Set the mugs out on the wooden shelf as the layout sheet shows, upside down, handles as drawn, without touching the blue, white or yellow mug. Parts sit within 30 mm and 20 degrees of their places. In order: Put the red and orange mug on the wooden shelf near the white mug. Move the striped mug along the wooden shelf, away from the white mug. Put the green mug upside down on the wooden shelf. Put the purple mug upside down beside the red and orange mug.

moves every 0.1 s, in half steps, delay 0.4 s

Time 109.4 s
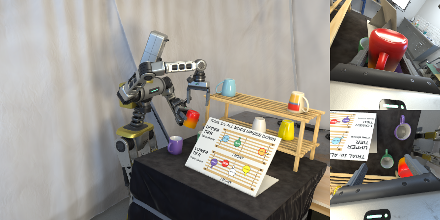C517 R548621685499600493413503549100e477576683 L544657720536521409412475459076e536689822

L497532559482526500500
L501522564482526500500
L509512571482524497500
L522494580485522491500
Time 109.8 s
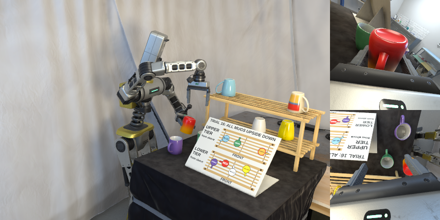C517 R548621685499600493413503549100e477576683 L540670731516510402405473482076e536683852

L537476586489518486500e518406563
L554456582498510481500e526388557
L570442570509502477500
L574436553518496475500
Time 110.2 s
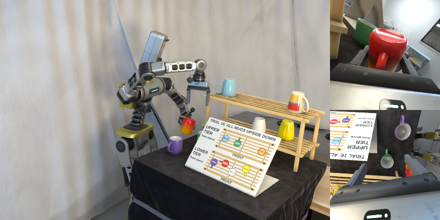C517 R548621685499600493413503549100e477576683 L541675746497497400404474503076e537670870

L573440539521494475500
L559454524518492480500
L541468513511494486500
L521484506
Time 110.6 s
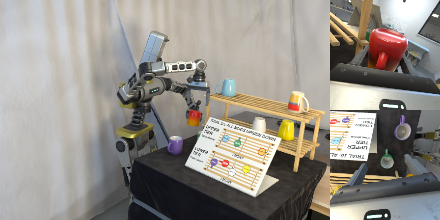C517 R548621685499600493413503549100e477576683 L552667761491499400401486510076e542646883

hold
L502498499500498500500
hold
hold
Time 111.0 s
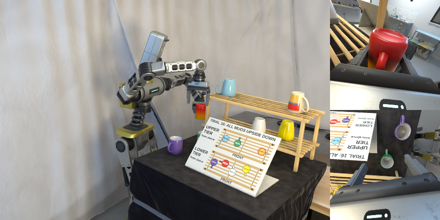C517 R548621685499600493413503549100e477576683 L565657767496514401400500504076e544624885

L521498491500486500500
L543498480500470500500
L555498473499460498500
L566500470499456498500
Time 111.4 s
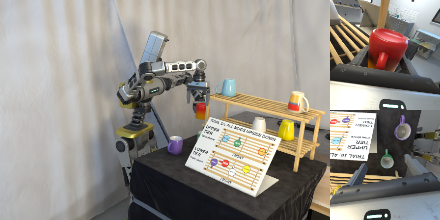C517 R548621685499600493413503549100e477576683 L565657767497514401400500503076e544623885

L571500470500452500500
L576498469500450500500
L576498469500450500500
L577498468499450498500
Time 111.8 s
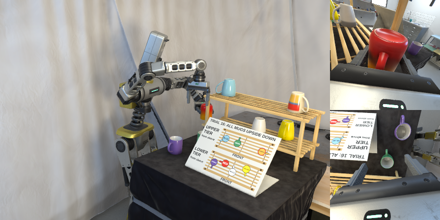C517 R548621685499600493413503549100e477576683 L575657763519514403402500481076e544632885

L577498468499452498500
L577498468498454501500
L576498466500460500500
L572498465499468498500
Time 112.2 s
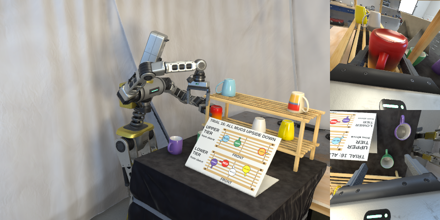C517 R548621685499600492413503549100e477576683 L591657756552514416415500447076e543660873

L569498461499480498500
L569496461500488500500e521500428
L566496461500492500500
L562498462
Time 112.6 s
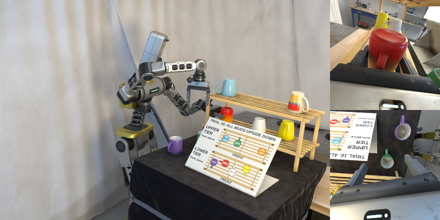C517 R548621685499600492413503549100e477576683 L607657749576514436436500424076e545678849

L557498466
L552496468
L541498474
L529500479
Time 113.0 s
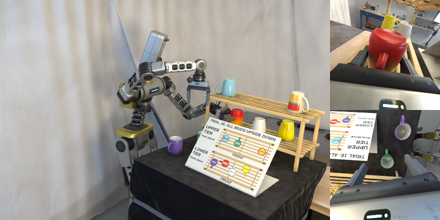C517 R548621685500600492413503549100e477575683 L620657741581515443442500418076e549679833

L517504489
L508508494
L502508499
L500506500
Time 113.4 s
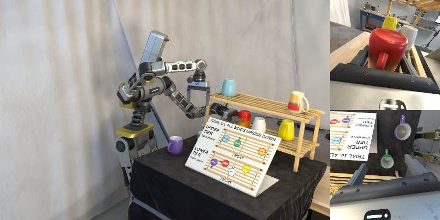C517 R548621685499600493413503549100e477575683 L632657734581515443443500418076e554675825

hold
hold
L500502500500500500523
hold
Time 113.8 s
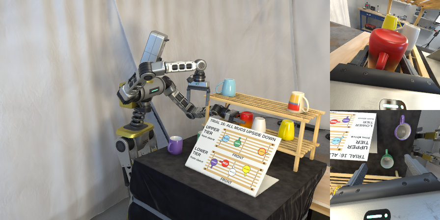C517 R548621685499600493413503549100e477575683 L634659732581514443443500418076e555675823

L498502501
hold
hold
L498500501
R503504503500500500510 L492498506
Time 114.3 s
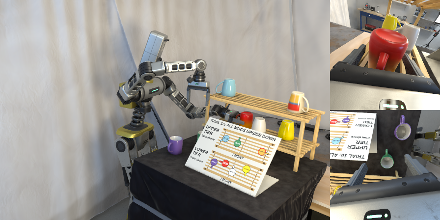C517 R548621685499600493413503549100e477575683 L634659732581514443442500418098e555675823

R506510513500498500500 L483496511
R509516521502496499500 L471494521e486514521
R513522525 L456492531e480518532
R514526527503496500500 L442490540e476518543
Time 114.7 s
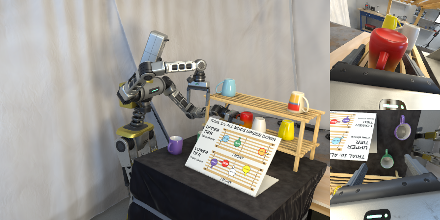C517 R548621685500600493413503549100e477575683 L633659733581514443442500418099e554675823

R517528527503496500500 L436492545
R517532524503496500500 L434494549
R515534521502496499500 L432496553500502500500
R514534520502496499500 L431500551500506500500e466506569
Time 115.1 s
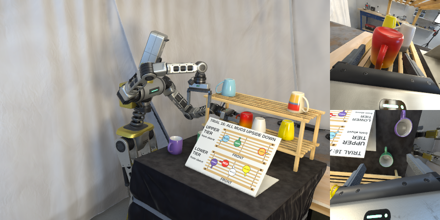C517 R550625689500600493412503547110e478576683 L625658738581514443442500418099e552677828

R515534519 L431500551500512500500e465496578
R515536516503498500500 L430500550500518500500
R514538514503498500500 L427500550500524500500
R514536514503498500500 L427500547500532500500
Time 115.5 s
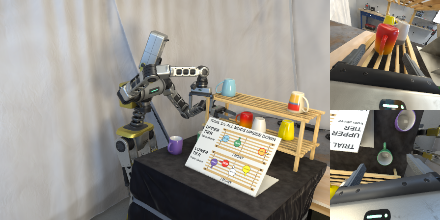C517 R554632694500600495410502544110e482579684 L611657749580514442441500419099e546680840

R514538514 L427500547500538500500
R514536511502498499500 L432500543500538500500
R513536510 L438500535500536500500
R513536510502498499500 L448500527497534500500
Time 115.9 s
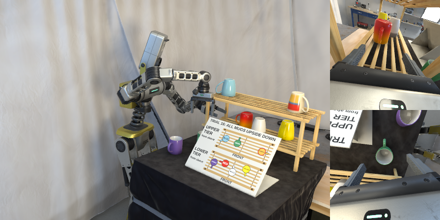C517 R557640698500600497410502543110e486582684 L595657760571514431430500428099e539676860

R514538511503498500500 L462500523493532498500
R514536511 L478496518487530497500
R513536513501498502500 L498492510476528496500
R513532513 L509488505471526496500
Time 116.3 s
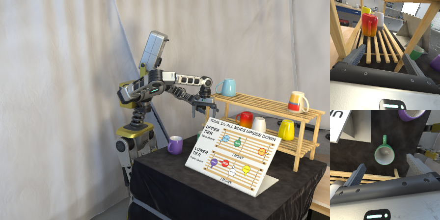C517 R560648700500600498409501542110e489585685 L581657769550514414414500450099e533655883

R510526510502498499500 L513488503472520497500
R507516505 L507490502480514498500e508516491
L503494500489506499500e506508495
hold
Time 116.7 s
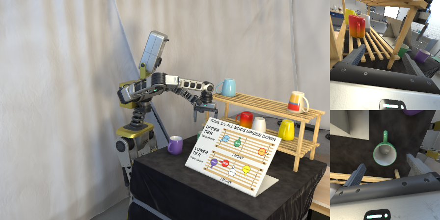C517 R563656703500600499409500541110e493589686 L578656772530501405405497470099e530646889

hold
R500500500
R500506500
R498522501
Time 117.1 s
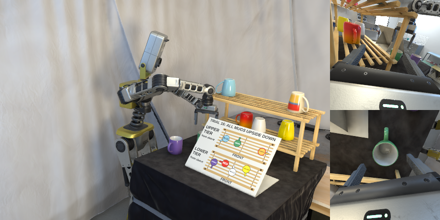C517 R564659704500600500408500540110e495592686 L579654772522489403402495479099e531649887

R498538501
R500548500500498500500
R500554500
R498552501
R498544501
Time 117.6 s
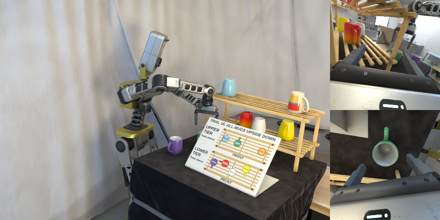C517 R564661704501600500408501540110e495592686 L579654772522489403402495479099e531649887

R500530500
R500518500
R500508500
hold
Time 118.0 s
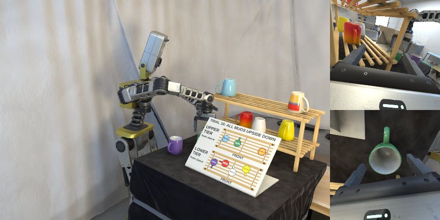C517 R564670704500600500408500539110e497597685 L579654772522489403402495478099e531649887

hold
R500500500500500500460
R500500500500500500460
R500500500500500500460
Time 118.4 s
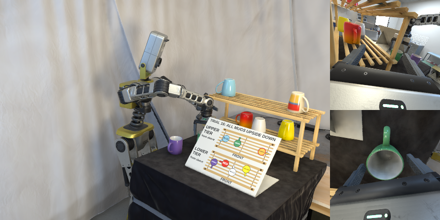C517 R564676704501600500408501539110e498599685 L579654772522489403402495478099e531649887

R500500500500500500490
R500496500500500500490
R500486500500500500490
R500472500
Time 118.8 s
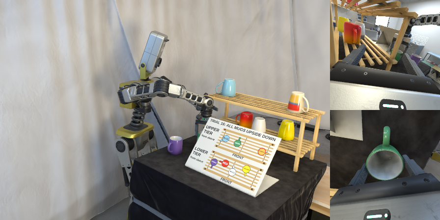C517 R564676704501600500408501539085e498599685 L579654772522489403402495478099e531649887

R500460500500500500500
R500458500
R500464500
R500474500
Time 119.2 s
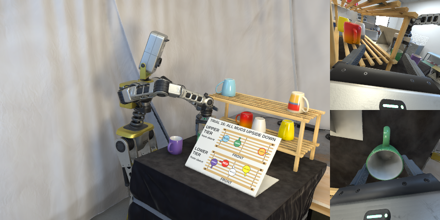C517 R564675704500600500408500539085e497599685 L579654772522489403402495478099e531649887

R500486500
hold
hold
R496478498504486492500 L474488487489508506506
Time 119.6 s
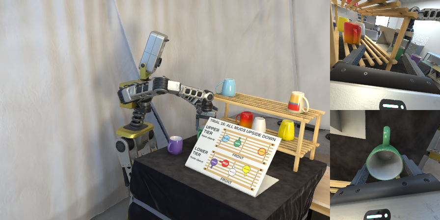C517 R564667704500600500408500539085e496595685 L579654772522489403402495478099e531649887

R491458495508470481500e454474466 L447474473476516512500
R485438491512460467500 L423462460470524517500
R481430492515456462500 L410460450470532520500
R479426494516456456500 L404464439476536522500
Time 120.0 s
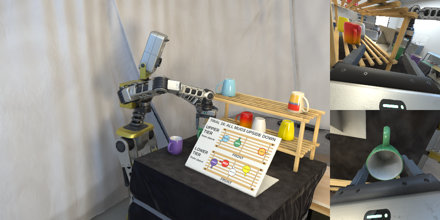C517 R564666704501600500408501538085e496595685 L579654772521488403402494479099e531649887

R479424496516458453500 L406470432485536523500
R479422499518462449500 L415472425498534523500
R480420498518464446500 L430470420508528522500
R481422495521468447500 L452468416515520524500
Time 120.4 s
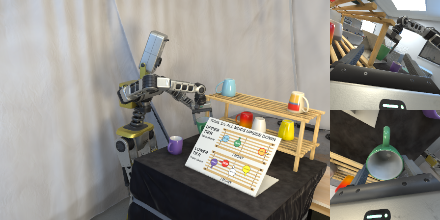C517 R560653703524596513403523510085e482590675 L562646763505469405402479502105e531658883

R482422494524470444500 L469464412519512526500
R484424490527474444500 L486456413522504526500
R485424484527478444500 L497448417520496528500e564498398
R486426480528480446500 L506438425518492529500e550506387
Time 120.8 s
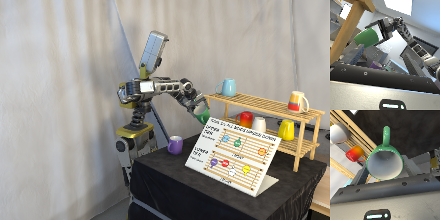C517 R556636702552578535420558489085e461596662 L545639746489468406410462523105e541665871

R487428477529482448500 L511432429515488531500e539504377
R487430475534484449500 L516420435511484532500e530498369
R486430470538488448500 L519410441507482533500
R482434466539490450500 L518404449502480534500
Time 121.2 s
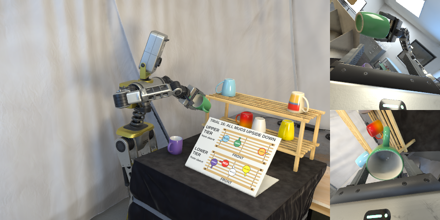C517 R552620700569543558452587491085e446609656 L542629728493479402421442518105e556665851

R480438462539492453500 L514404457498482535500
R479450468534496462500 L512420470496486529500
R484466477525498474500 L509442482495488519500
R492480491514498486500 L505468493498492510500
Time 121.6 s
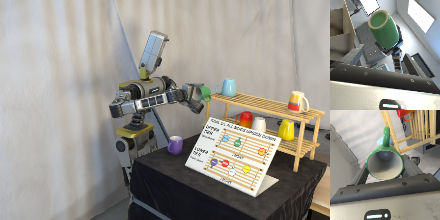C517 R549605694570499571488599512085e441622655 L544611714508486401436424506105e563664823

L502488499498498504500
R500498503502500499500
hold
L500500497
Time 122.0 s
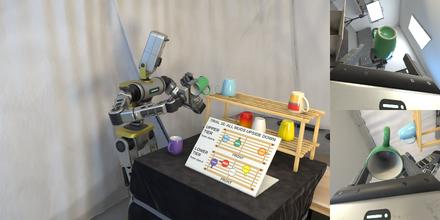C517 R545596687564468570511594533085e441632656 L546596708520487403451413502105e563658802

L505498483
R500498500 L508496465
L511494450e489492465
L512492441
